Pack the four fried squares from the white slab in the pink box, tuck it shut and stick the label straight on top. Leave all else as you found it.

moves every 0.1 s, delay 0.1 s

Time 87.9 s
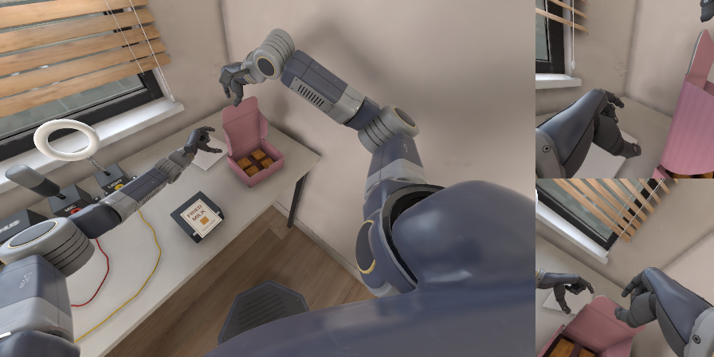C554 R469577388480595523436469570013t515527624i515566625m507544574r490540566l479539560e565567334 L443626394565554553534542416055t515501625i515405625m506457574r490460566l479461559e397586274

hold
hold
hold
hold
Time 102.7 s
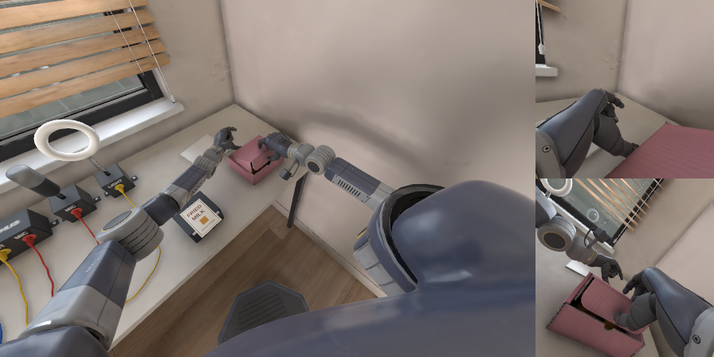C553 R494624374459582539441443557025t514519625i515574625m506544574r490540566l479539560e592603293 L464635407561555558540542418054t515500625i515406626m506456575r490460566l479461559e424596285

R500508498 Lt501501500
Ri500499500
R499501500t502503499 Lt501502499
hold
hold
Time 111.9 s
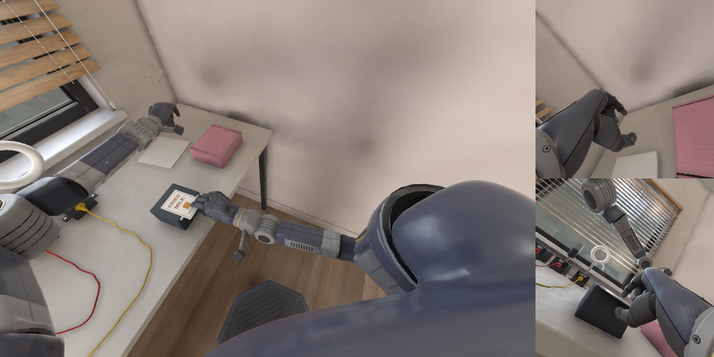C553 R439632320417548530455412516012t515528624i515565625m506544574r490540566l479539560e568625281 L408609404499582558502558418023t515480625i515427625m506456574r490460566l478461560e393569277

hold
hold
Rt500505500i500497500
Rt500506500i500496500
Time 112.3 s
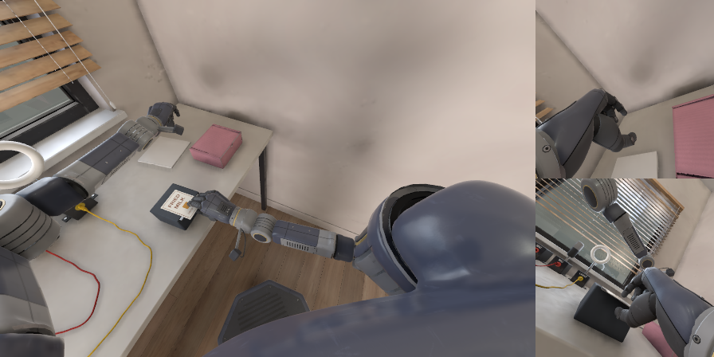C553 R437632320417547530455412516011t515528624i515565625m506544574r490540566l479539560e566626282 L408609404499582558502558418023t515480625i515427625m506456574r490460566l478461560e393569277

Rt500506500
Rt500505500i500496500
Rt500505500i500496500
Rt500505500i500496500
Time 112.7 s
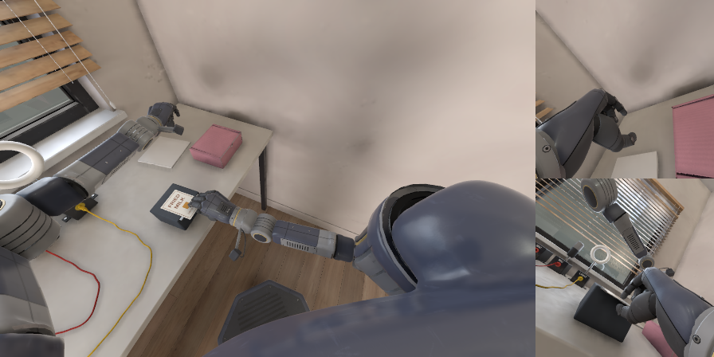C553 R437632320417547530455412516002t515535625i516560625m506544574r490540566l479539560e566626282 L408609404499582558502558418023t515480625i515427625m506456574r490460566l478461560e393569277

Rt500505500i500495500
R501500499t500505500i500495500
Rt500505500i500496500
Rt501506498i501494498m500500499r500500499l500500499
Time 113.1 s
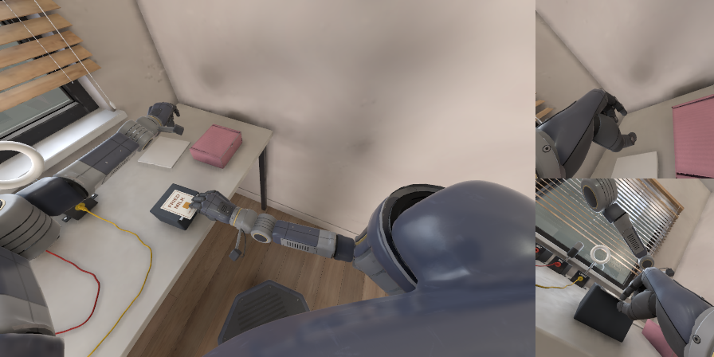C553 R437632320417547530456412516000t515539625i516557626m506544574r490540566l479539560e566626282 L408609404499582558502558418023t515480625i515427625m506456574r490460566l478461560e393569277

Rt501512495i502487495m500500497r500500497l500500497
Rt502515493i503482492
Rm500500497r500500497
R501501499500500500500m500500497r500500497l501500497
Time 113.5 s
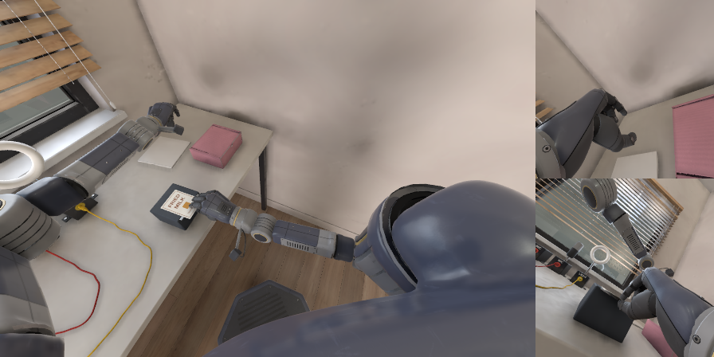C553 R438631320417547530456412516000t515543623i516556626m506544572r490540564l479539557e566626282 L408609404499582558502558418023t515480625i515427625m506456574r490460566l478461560e393569277

Rt501512495i503484493m500500497
Rm500500497r500500497
Rm500500497r500500497l500500498
R501499499m500500497l500500498
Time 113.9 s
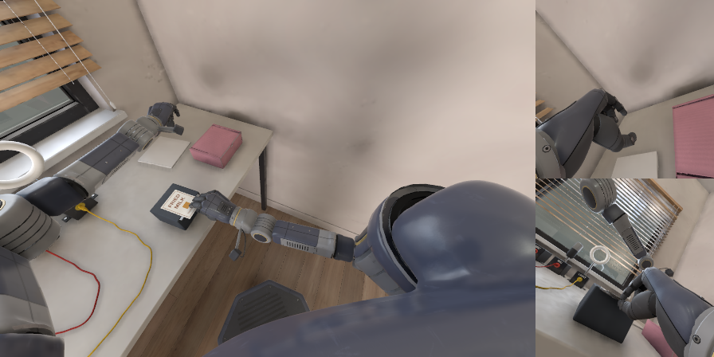C553 R438631320417547531456411516000t515544623i516556625m506544569r491540561l479539555e566626282 L408609404499582558502558418023t515480625i515427625m506456574r490460566l478461560e393570277

R501491498m500500497r500501497l500500498
R502480498 L502500499
R506469497m500500497r499501498l500501499
R510463496
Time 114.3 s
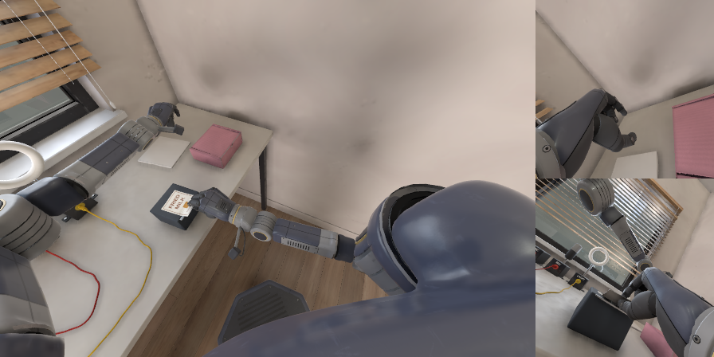C553 R438626320417547530456412516000t515544623i516554625m507544565r491541557l479539552e567626281 L408610404499582558502558418023t515480625i515427625m506456574r490460566l478461560e393570277

R511462501
R510465510499500500500i503485494m500501499r500502499l500501499
R507477528498500500500
R503490544498501500500
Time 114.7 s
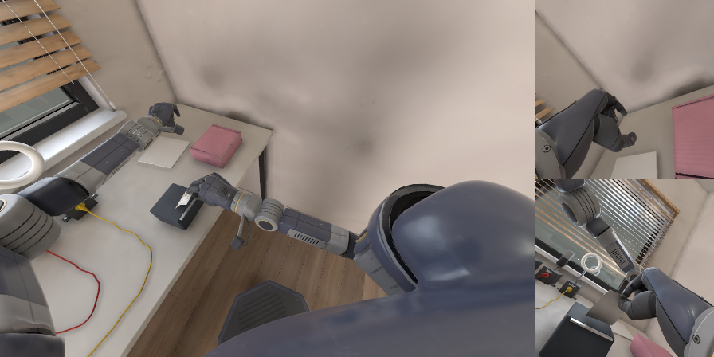C553 R442611324417548530456412517000t515544623i517554625m507545563r490542556l478541551e569625281 L408609404499582558502558418023t515480625i515427625m506456574r490460566l478461560e393570277

R500496551498501500500
R500497553497501501500
R500498553497501501500
R501498552498501500500
